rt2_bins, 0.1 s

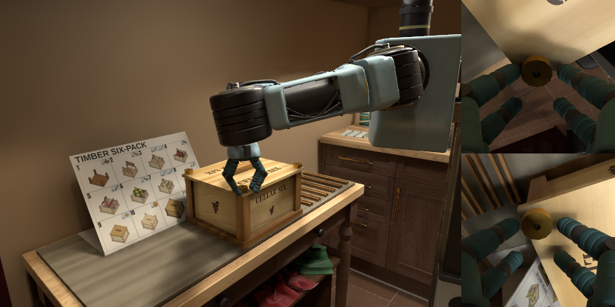R 592 -155 198, 5 8 -100, -84 54 0, 33, tips 18 -24 131, 19 25 131, -19 23 131, -19 -23 131. L 410 157 198, -6 6 -100, -73 -68 0, 32, tips 19 24 131, 19 -24 131, -19 -24 131, -19 23 131. Base. Camera 16 906 533, 48 -83 -27, -87 -49 -3

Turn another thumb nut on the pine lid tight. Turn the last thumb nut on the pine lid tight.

0 125 127 128 127 129 169 180 128 128 128 128 128 128 128 128 128 128 128 128 127 125 129 128 129 169 182 128 128 128 128 128 128 128 128 128 128 128 128 128 128 128
